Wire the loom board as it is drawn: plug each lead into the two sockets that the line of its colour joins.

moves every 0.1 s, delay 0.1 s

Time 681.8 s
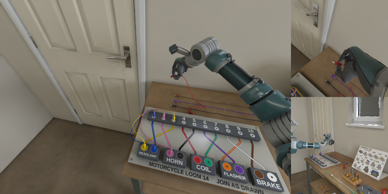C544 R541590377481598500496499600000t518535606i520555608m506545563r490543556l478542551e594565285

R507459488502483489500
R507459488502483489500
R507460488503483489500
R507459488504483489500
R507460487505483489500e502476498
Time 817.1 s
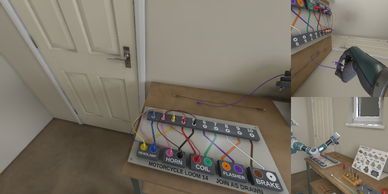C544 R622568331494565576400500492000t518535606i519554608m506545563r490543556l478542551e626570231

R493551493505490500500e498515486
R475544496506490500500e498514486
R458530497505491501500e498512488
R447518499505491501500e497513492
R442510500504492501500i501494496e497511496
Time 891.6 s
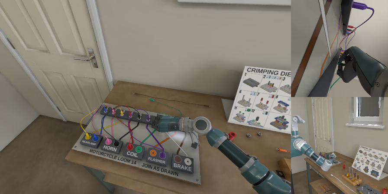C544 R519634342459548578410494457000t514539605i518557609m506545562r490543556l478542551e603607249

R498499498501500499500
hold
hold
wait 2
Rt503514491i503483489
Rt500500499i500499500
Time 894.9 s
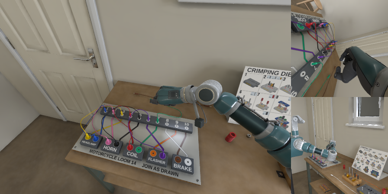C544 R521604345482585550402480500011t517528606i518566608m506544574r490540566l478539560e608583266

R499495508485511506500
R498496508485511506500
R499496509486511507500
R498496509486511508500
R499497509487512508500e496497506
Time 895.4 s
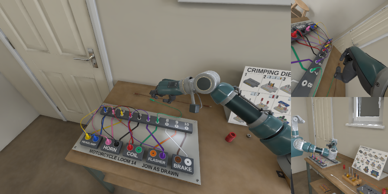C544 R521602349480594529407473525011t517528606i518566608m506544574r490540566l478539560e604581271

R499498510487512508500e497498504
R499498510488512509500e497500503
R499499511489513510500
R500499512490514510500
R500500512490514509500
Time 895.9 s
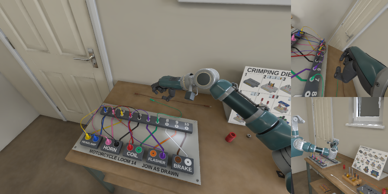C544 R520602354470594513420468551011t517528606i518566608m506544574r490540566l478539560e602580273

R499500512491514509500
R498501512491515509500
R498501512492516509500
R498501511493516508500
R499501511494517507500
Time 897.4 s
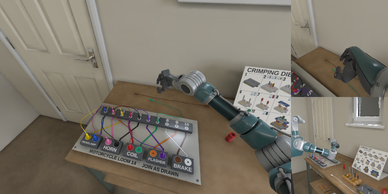C544 R519603373450584520506480598011t517528606i518566608m506544574r490540566l478539560e596585277

R497504508494518502500
R498504507493518503500
R498504506493519503500
R497505506493519503500
R497506506494518503500
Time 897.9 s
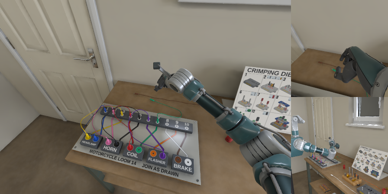C544 R519605377453584527539492592011t517528606i518566608m506544574r490540566l478539560e588587282

R498516508495514502500
R498534512e486510503
R498548512499502500500e489515498
R499552507e492519494
R499545501e494518493
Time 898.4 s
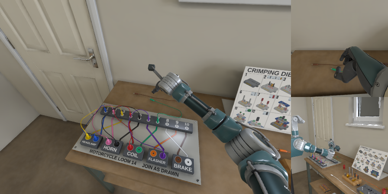C544 R519618383456585529556500583011t517528606i518566608m506544574r490540566l478539560e580591285

R499534499
R499522499
R499515499
R498509499
hold
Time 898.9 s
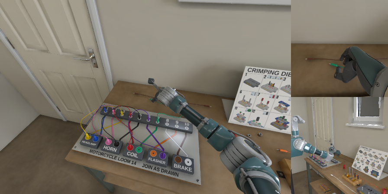C544 R519634383456585529556500583011t517528606i518566608m506544574r490540566l478539560e578597282

hold
hold
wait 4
R500499499
hold
hold
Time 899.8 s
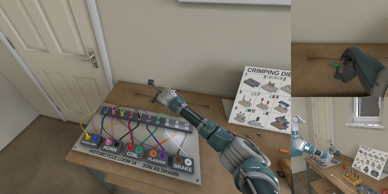C544 R519635383456585530556500583011t517528606i518566608m506544574r490540566l478539560e577598282

hold
R496506504500499500500
R494512509500497500500
R492517512500496500500
R493517512501496500500
R494515508501497500500
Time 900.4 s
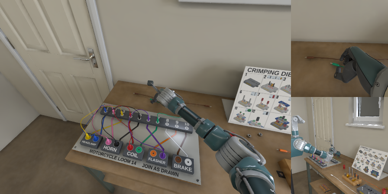C544 R517639386455585528553500585011t517528606i518566608m506544574r490540566l478539560e574598283

R497511504
R498509501
R499508500
R499505499
R499502499
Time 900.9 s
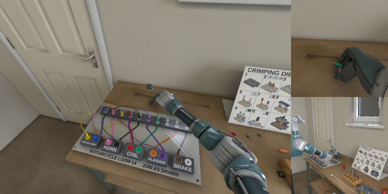C544 R516645389454585527550500586011t517528606i518566608m506544574r490540566l478539560e571600284

hold
hold
R499502499t500505500i500495500
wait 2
Ri501495500
hold
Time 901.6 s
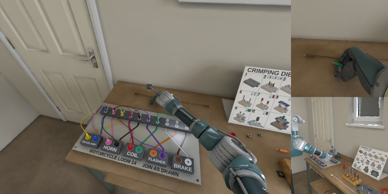C544 R516645389454585527551499586005t518532606i518562608m506544574r490540566l478539559e570600284

Rt499502500i500495500
Rt499502500i500495500
Rt499503500i500495500
Rt500503500i501495500
Rt500502499i501497498
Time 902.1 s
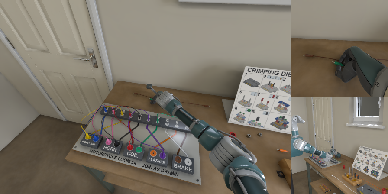C544 R516645389454585527551499586000t518535606i519556608m506544574r490540566l478539560e570600284

Rt500507497i501493496m500500497r500501498l501501498
Rt501511494i502489493r500500497
Rt501512494m500500497l501501497
Rm500500497r500500497
R499500499m500500497r500500497l500500498
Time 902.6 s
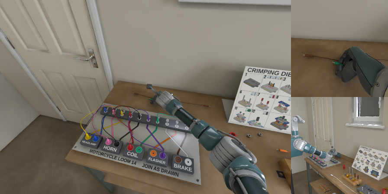C544 R516645389454585527551499586000t518536606i519555608m507544571r490540563l479540557e570600284

R499496499m500500497l500500498
R499491499i502488493m500500497r500500497l500500498e503493503
R498485499t500508496i501491495m500500497l500501498
R499482498t500505498i501494497m500500497r500501497l500501498
R499483498m500500497r500501497l500501498
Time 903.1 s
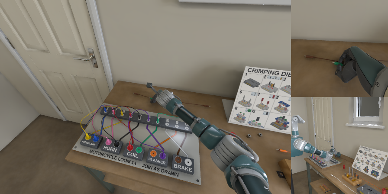C544 R516643389454585527551500586000t518536606i519555608m507544567r490540560l479540554e572598284

R499487499l500501498
R499493499m500501498r500501498l500501498
hold
hold
Rr499502500
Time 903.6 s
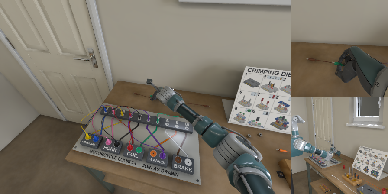C544 R516638388454585527551500586000t517536606i519555608m507545563r490543556l478542551e573597285

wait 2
R498491498500496498500
R497482497500492495500
R497470495501488493500
R497465493501486491500
R497460492502484490500e514474507
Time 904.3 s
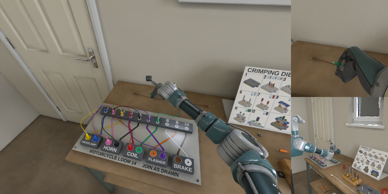C544 R515629387457588522540496592000t517536606i519555608m507545563r489543556l478542551e575593286

R495459492502483490500e513471507
R496458492503483490500
R495458492503482490500
R496458491504483490500
R496457491505483491500
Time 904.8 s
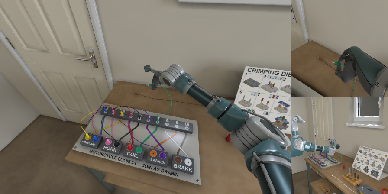C544 R514609383468593515509487599000t517536606i519555608m507545563r489543556l478542551e582579289

R496457490505483491500
R496458489505483491500
R494460486506483491500e508477500
R494463483506483492500e509477499
R493465480507483492500
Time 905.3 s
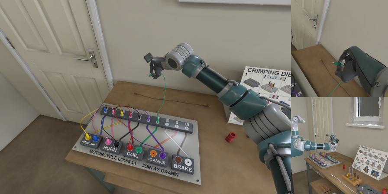C544 R513588378478596516477479595000t517536606i519555608m507545563r489543556l478542551e586567290

R493468478507483493500
R492472476507483493500
R493476476507483493500
R492479474507482493500
R492482473508482494500
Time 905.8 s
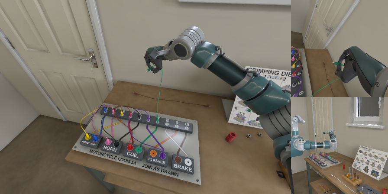C544 R510573367485596523447473580000t517536606i519555608m507545563r489543556l478542551e591559288

R492483470508483495500
R492485469508483495500
R491487466508483495500
R491489465508483495500t501505497
R491491464508482495500e511496491
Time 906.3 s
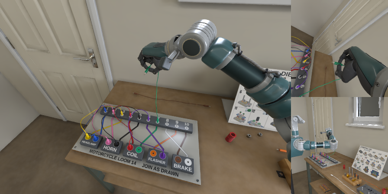C544 R507565352485594532423469555000t517536606i519555608m507545563r489543556l478542551e596558284

R491492465508482495500t502506497e511497491
R491495466509483496500t502507496i501493496
R491500467509483496500t501506497i500494497r500500499
R492503469509483496500t501507496i501493496
R492506470508483496500t501505498i501495497
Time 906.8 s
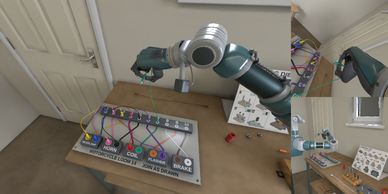C544 R502563336481589542408469523000t518535606i519555608m507545563r489543556l478542551e601558280

R493508473508483497500i501495497
R493510476509482497500
R495512479510482498500t500506497
R495514482510483498500
R496515483510483498500
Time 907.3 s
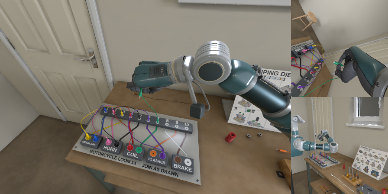C544 R500567323471583549404473489000t518535606i519555608m507545563r490543556l478542551e604564276

R496517484510483498500
R496519485510483499500
R496520486510483500500
R497522488510483500500
R497523489510483500500
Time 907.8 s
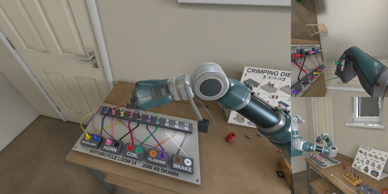C544 R498576316457574552412479457000t518535606i519555608m507545563r490543556l478542551e605574272

R497524489510483500500
R497525489510483501500
R497525490510483502500e498521491
R497525491510483502500
R498524491510483503500
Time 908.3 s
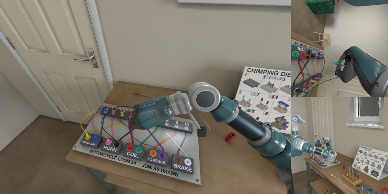C544 R496588311440564548430487430000t518535606i519555608m507545563r490543556l478542551e604586268

R498524491510483503500
R498524491510483504500
R497524492509483504500
R498525493508483505500
R498528494507485504500
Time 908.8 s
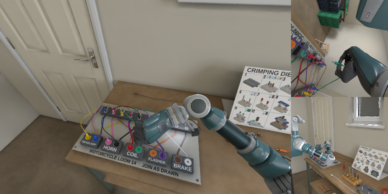C544 R495600306423551537455496411000t518535606i519555608m507545563r490543556l478542551e601597264

R498536496505491502500e495514492
R498541497e497513489
R499536498e498512490
R499525499500500500500e498509493
R499515500
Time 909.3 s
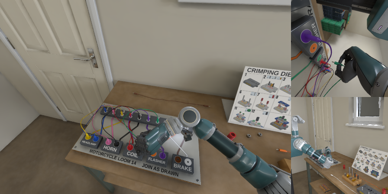C544 R494617304417547530466500406000t518535606i519555608m507545563r490543556l478542551e598604259

R499508500
R499505500
R499505499
hold
hold
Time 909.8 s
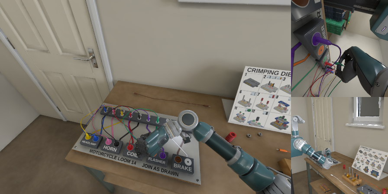C544 R494621304417547530466500406000t518535606i519555608m507545563r490543556l478542551e598606258

hold
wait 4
R498508500
R498515501499500500500
R499516501
R499511501
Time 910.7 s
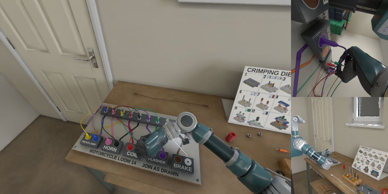C544 R494625305417547530466499406000t518535606i519555608m507545563r490543556l478542551e597607258

R499508500500500500500
R499506499
R499506499
R499505499
R499504499
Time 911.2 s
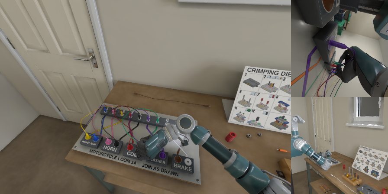C544 R494629305417546530466499406000t518536606i519555608m507545563r490543556l478542551e596609257

Rt500507497i501493496
Rt501508497i502492496
Rt501509496i502491495
R499501500t502510495i502490494
Rt502511494i502488493
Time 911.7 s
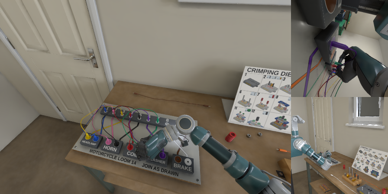C544 R494629305417547530466499406000t517536606i520555609m507545563r490543556l478542551e596609256

Rt502512494i502488492
hold
Rt502515491i503485490r500500501
R499501500t504523485i506478483m500500501l501499501
R500501500t505528479i507474477
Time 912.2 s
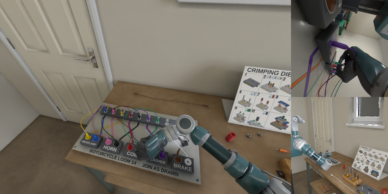C544 R494629305417547530466499406000t517536606i519555608m507545563r490543556l478542551e596609256

R500502500
R500503500t505528478i507473476m500500499r500500499l500501500
R500506500499500500500
R501508500t505528478
R501509501498500500500
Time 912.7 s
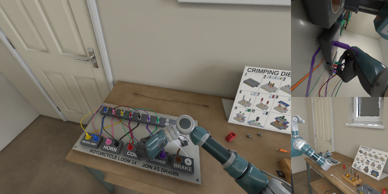C544 R495630305416546529466498406000t516538606i518555609m507545563r490543556l478542551e596610256

R501510501
R501509501
R501509500499501500500
R500509500
hold
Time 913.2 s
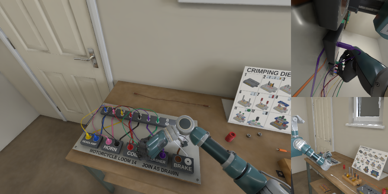C544 R495632306416546529466496406000t514539606i518557609m507545563r490543556l478542551e595610257

hold
R499504499501500498500
R499501498502500498500
R499500498502500499500
hold
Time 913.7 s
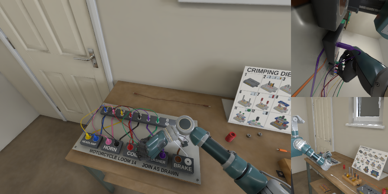C544 R495632305417547530466498406000t514539606i518557609m507545563r490543556l478542551e595610256

R499500498
hold
R499500499
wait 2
Rt504515490i504483489
Rt499500500i500499500
Rt500499500i500501500
Rt500499500i500502500
Rt500498500i500502500
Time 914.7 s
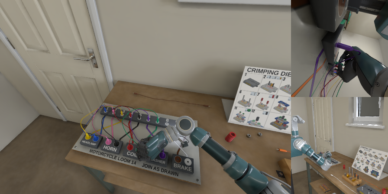C544 R495632305417546530466498406000t514538606i518557610m507545563r490543556l478542551e595610256

Rt500497500i499503500
Rt501491500i499508499m500499504r500498503l501498502
Rt502491501i499508498m500498507r500497504l500499503
Rt502494500i499505498m500499509r500498506l501498505
Ri500501499l500499503
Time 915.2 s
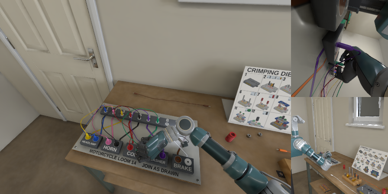C544 R495632305417546530465498406011t516529607i517566608m507543568r490540559l478541553e595610256

Rt501500500i500499500m500501504
Rm500500503r500500502l500500502
R503497497r500500502
R511492494r500500502e512492495
R517485494500501500500r500500502l500500502
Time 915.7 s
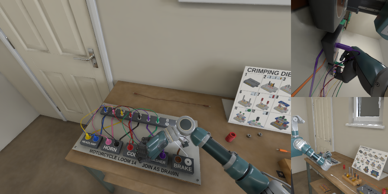C544 R496631304417546530465498406011t517528607i517566608m507543574r490540564l478540557e596610255

R519480495499503499500r500500502
R517474498497507499500
R514469503494513499500l501499501
R512466506492517499500
R511465507492518498500
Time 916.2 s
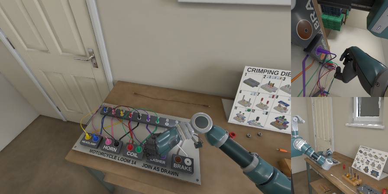C544 R505619305422550538453494412011t517528607i517566608m507543574r490540566l478539560e604604251

R513467508492518499500e518480492
R516470508492518500500e518479490
R516478506492518500500
R512486504492518500500
R507492503492518501500
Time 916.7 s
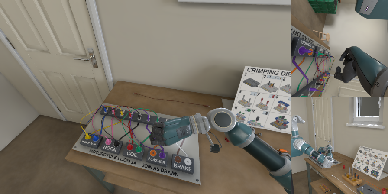C544 R514605309438558553427484433011t517528607i517566608m507543574r490540566l479539560e613594246

R505494502492517501500
R505496501491517501500
R506496501491518501500
R506496501491518501500
R506497501492518501500
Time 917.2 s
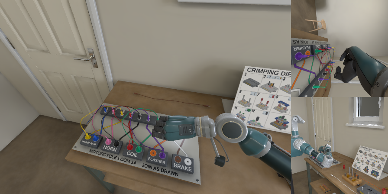C544 R518602311455566560411474463011t517528607i517566608m507543574r490540566l479539560e618589240

R507498502491517501500
R507498502491517501500
R507497502490517501500
R507499502490517501500
R508500502490517502500
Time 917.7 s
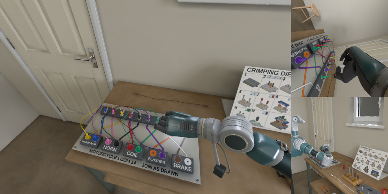C544 R523602313473575560405470496011t517528607i517566608m507543574r490540566l479539560e621583237

R509500502490517502500
R509499502489517502500
R508499503488517502500
R508500503488516503500
R508500503489516503500
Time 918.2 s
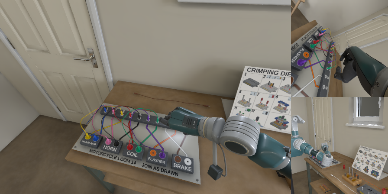C544 R529602314487585550410469530011t517528607i517566608m507543574r490540566l479539560e621583236

R509500503488516503500
R509499503488515504500
R509499503488515505500
R509500503488515505500
R509500504488515506500
